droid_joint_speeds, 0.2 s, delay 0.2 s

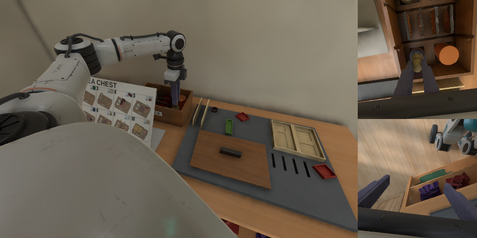R joints 13 99 25 131 -57 111 -132, 251 -351 302, 0 0 -100, 0 100 0, 128. L joints 91 69 -92 80 91 -89 -50, 477 489 120, 0 0 -100, 87 49 0, 19. Torso joints 359. Base. Head 49 44. Camera 124 62 532, 47 54 -69, 75 -66 0

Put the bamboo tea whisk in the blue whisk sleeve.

[0.00, 0.00, 0.00, 0.00, 0.00, 0.00, 0.00, 0.00, -0.13, -0.01, -0.02, -0.01, -0.02, 0.15, 0.00, 1.00, 0.000, 0.000, 0.000, 0.00, 0.00, 0.00]
